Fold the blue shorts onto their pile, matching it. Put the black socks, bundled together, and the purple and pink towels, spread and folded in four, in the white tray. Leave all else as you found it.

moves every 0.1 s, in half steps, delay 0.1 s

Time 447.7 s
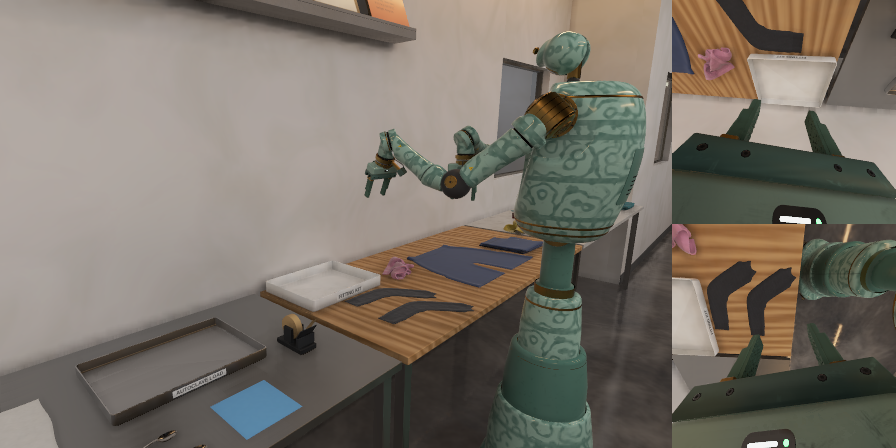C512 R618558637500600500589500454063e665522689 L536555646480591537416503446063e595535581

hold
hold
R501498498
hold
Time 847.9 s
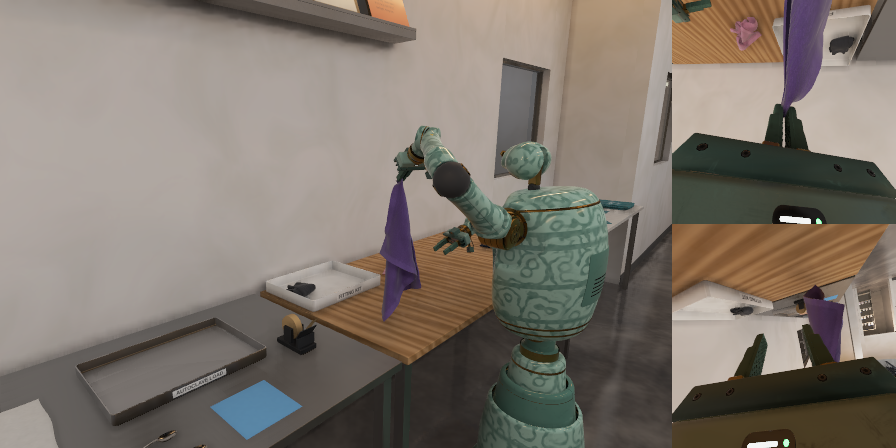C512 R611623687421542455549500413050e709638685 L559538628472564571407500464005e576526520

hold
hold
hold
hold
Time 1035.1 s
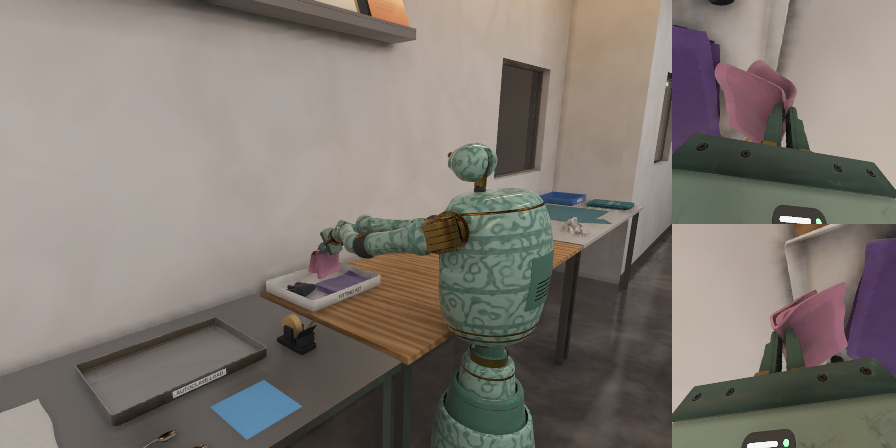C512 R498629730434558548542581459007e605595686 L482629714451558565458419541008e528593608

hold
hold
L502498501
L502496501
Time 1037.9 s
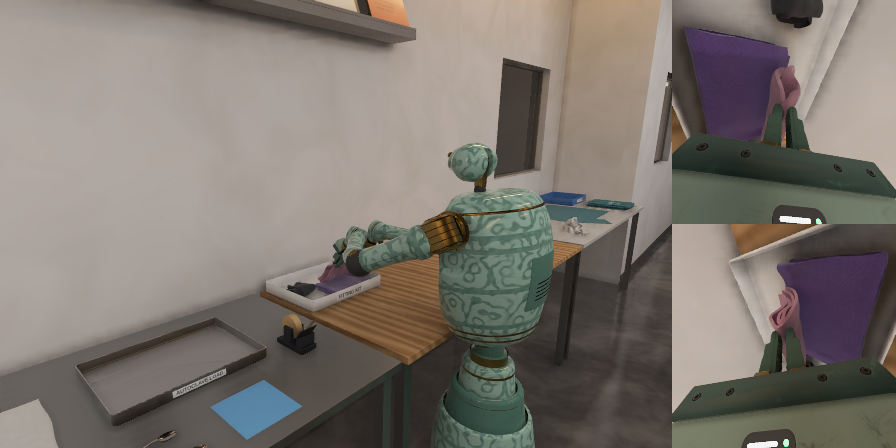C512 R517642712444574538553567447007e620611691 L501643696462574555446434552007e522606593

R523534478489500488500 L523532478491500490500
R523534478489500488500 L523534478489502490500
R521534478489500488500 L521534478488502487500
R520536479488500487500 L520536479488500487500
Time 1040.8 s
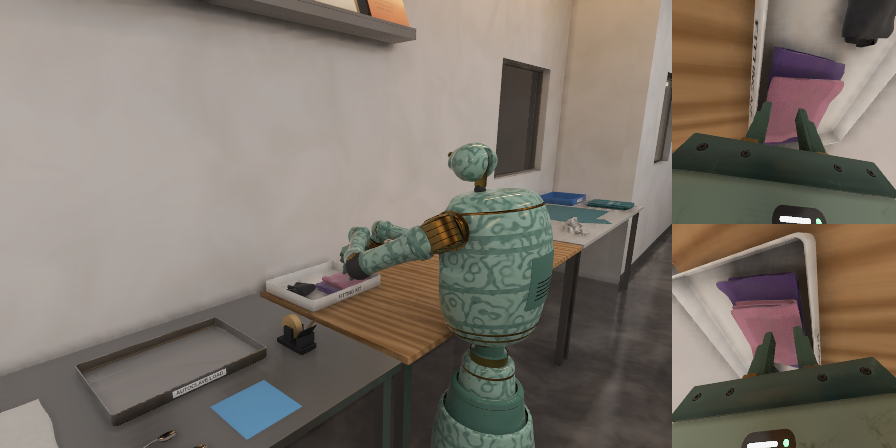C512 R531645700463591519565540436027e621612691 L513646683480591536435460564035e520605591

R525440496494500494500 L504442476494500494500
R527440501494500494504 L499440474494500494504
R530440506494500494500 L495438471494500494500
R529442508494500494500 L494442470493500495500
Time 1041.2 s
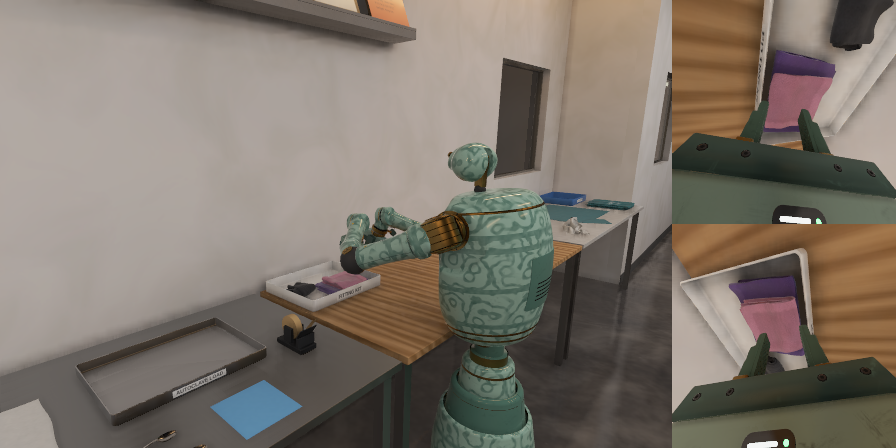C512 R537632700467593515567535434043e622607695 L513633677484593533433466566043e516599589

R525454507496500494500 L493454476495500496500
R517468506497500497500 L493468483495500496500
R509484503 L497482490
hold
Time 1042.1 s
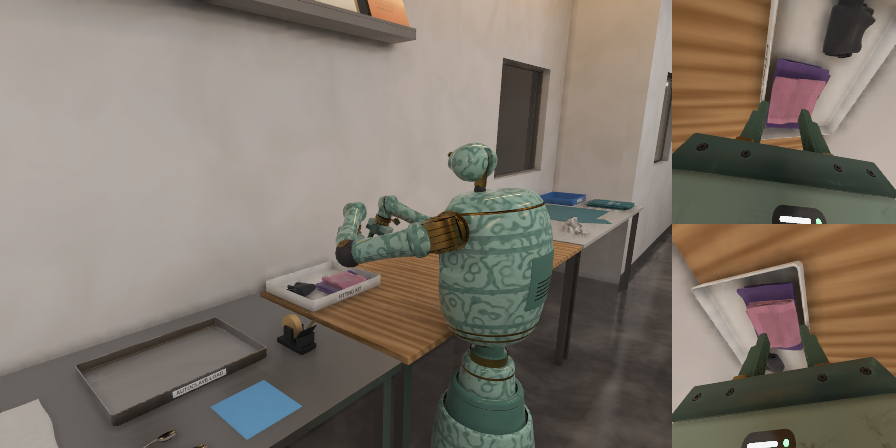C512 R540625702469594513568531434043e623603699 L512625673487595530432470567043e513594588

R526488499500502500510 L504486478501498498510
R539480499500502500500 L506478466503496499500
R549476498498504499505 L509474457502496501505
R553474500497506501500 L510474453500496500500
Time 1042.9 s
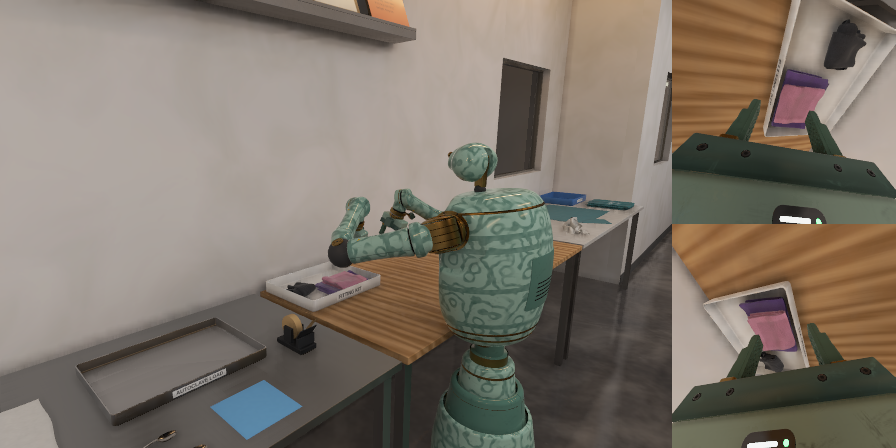C512 R558616701469594514564532430069e639598709 L515616657486594531428469562069e506589573

R553474500498504499506 L508472454500496500506
R553474500498504499500 L508474454499496497500
R551474499498504499500 L508474454499496497500
R541478498500504500500 L506478464501496498500
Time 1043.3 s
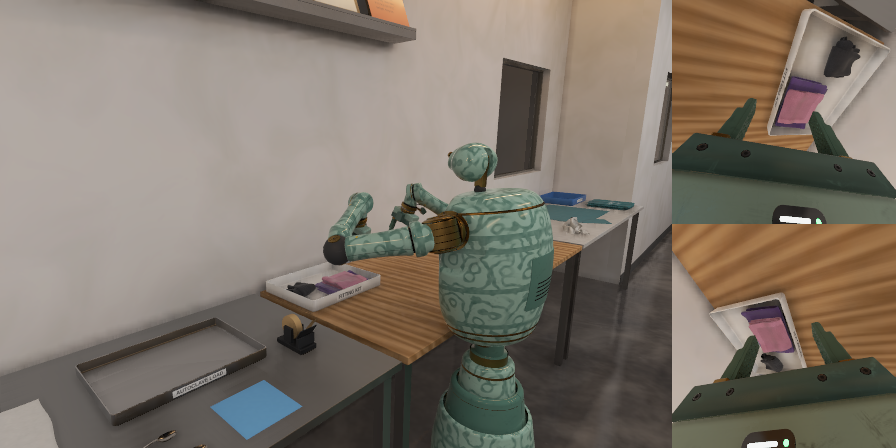C512 R570611701469594514561531427075e648592714 L516610647486594531426469560075e503584565

R529484497 L505486474
R513494498498502499500 L502494488
R504498501498502499503 L501498498500500500503
hold
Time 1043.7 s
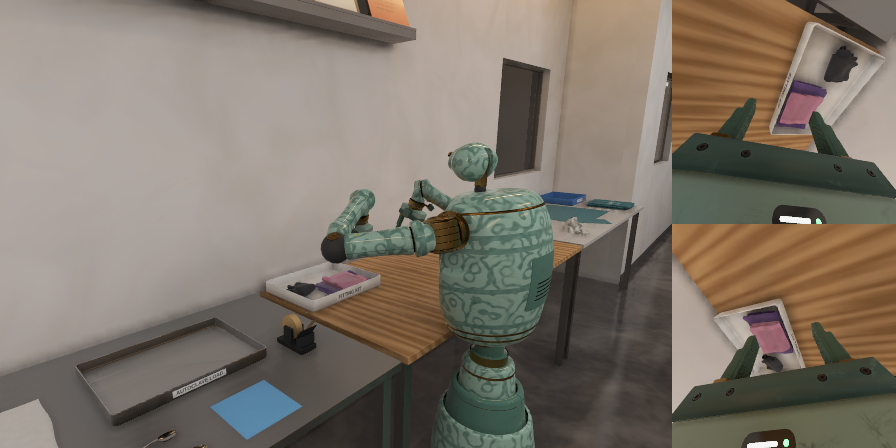C512 R575608701469594514560531426075e652590715 L517608642486594531425469559075e502582562

hold
hold
hold
hold
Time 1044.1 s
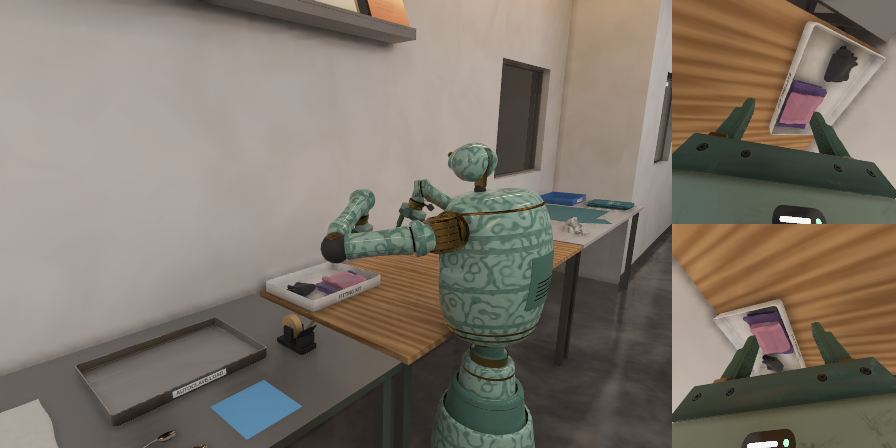C512 R575608701469594514559531426078e652590715 L517608642486594532425469559078e502582562

hold
hold
hold
hold
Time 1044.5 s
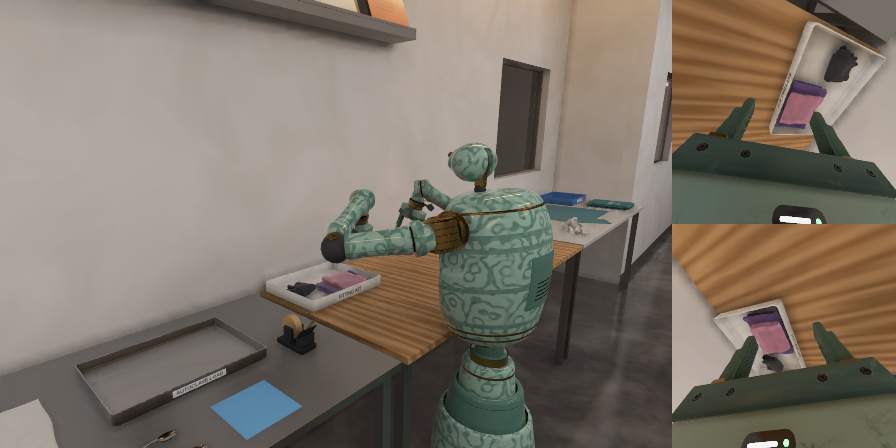C512 R575608701469594514559531426078e652590715 L517608643486594531425469559078e502582562

hold
hold
hold
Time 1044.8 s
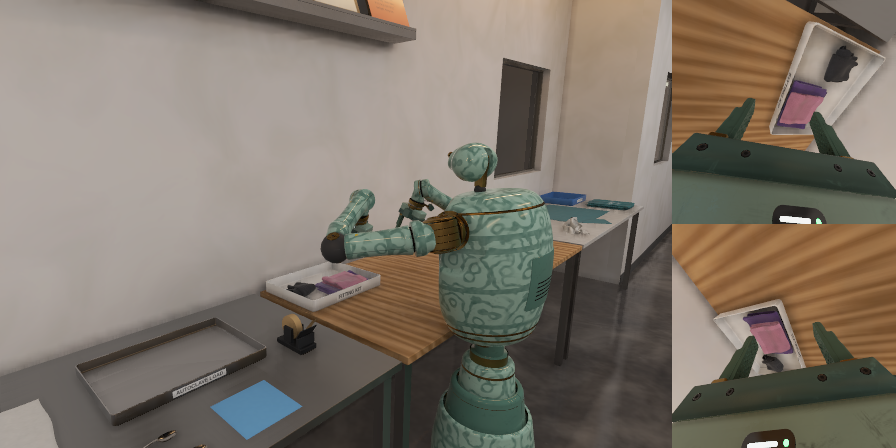C512 R575608701469594514559531426078e652590715 L517608643486594531425469559078e502582562

hold
hold
hold
hold
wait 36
done
